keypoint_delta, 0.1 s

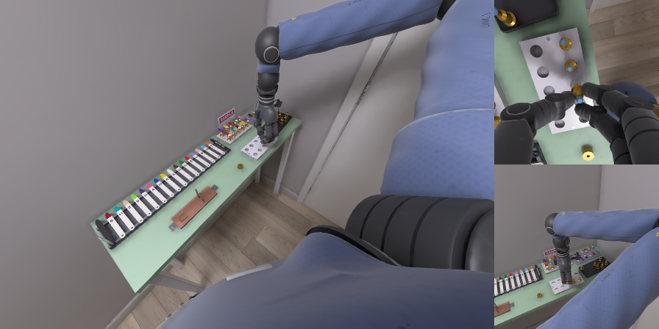R 76 501 578, 3 100 -1, 57 -2 -82, 2, tips 0 -13 177, 15 15 179, -15 8 177. Base. Camera 571, 0 77 64, 100 0 0

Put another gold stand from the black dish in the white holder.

R501512501501500494496500502t500503499i500495499m500500500 B500500500
